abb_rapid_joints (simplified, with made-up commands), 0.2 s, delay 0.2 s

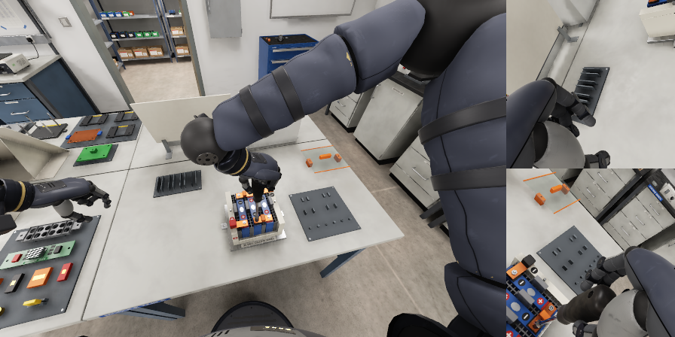R joints 123 2 -114 110 106 -96 162, 407 -31 302, 0 0 -100, 41 -91 0, 33, tips 13 23 124, 24 71 125, 6 71 125, -10 43 56, -22 42 51. L joints 110 105 -112 122 97 -56 -21, 390 401 242, 0 0 -100, -82 57 0, 19, tips 15 -23 125, 16 -70 125, 6 -43 74, -10 -40 66, -21 -39 59. Torso joints 865. Base. Camera 130 -3 675, 67 -4 -74, -5 -100 0
T_ROB_R: MoveAbsJ [123.4,2.1,-113.5,110.3,105.6,-96.1,162.2], v10, fine, tool0;
T_ROB_R: g_MoveTo 33.4;
T_ROB_R: Set_thumb [13.4,22.5,124.1];
T_ROB_R: Set_index [24.3,70.8,125.5];
T_ROB_R: Set_middle [5.7,71.0,125.4];
T_ROB_R: Set_ring [-10.0,42.8,56.2];
T_ROB_R: Set_little [-21.9,41.6,50.8];
T_ROB_L: MoveAbsJ [110.4,104.7,-111.9,121.6,97.0,-55.6,-21.0], v10, fine, tool0;
T_ROB_L: g_MoveTo 18.7;
T_ROB_L: Set_thumb [15.3,-23.0,124.6];
T_ROB_L: Set_index [15.5,-70.2,125.4];
T_ROB_L: Set_middle [6.4,-43.2,73.8];
T_ROB_L: Set_ring [-9.8,-39.9,66.0];
T_ROB_L: Set_little [-21.0,-39.2,59.4];
Set_torso [864.5];
Set_base [0.0,0.0,0.0];

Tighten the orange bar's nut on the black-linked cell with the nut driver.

T_ROB_R: MoveAbsJ [125.4,12.0,-112.8,127.1,82.2,-83.4,133.7], v400, fine, tool0;
T_ROB_R: g_MoveTo 43.7;
T_ROB_R: Set_thumb [14.1,16.8,124.1];
T_ROB_R: Set_index [24.3,75.8,125.5];
T_ROB_R: Set_middle [5.8,75.9,125.4];
T_ROB_R: Set_ring [-10.0,40.2,61.4];
T_ROB_R: Set_little [-21.1,39.8,57.5];
T_ROB_L: MoveAbsJ [110.4,104.6,-112.0,121.5,97.0,-55.5,-21.1], v10, fine, tool0;
T_ROB_L: g_MoveTo 18.6;
T_ROB_L: Set_thumb [15.7,-23.3,124.6];
T_ROB_L: Set_index [15.4,-69.9,125.4];
T_ROB_L: Set_middle [6.4,-43.7,73.9];
T_ROB_L: Set_ring [-9.9,-39.8,66.0];
T_ROB_L: Set_little [-20.7,-39.2,59.4];
Set_base [0.1,0.2,0.0];
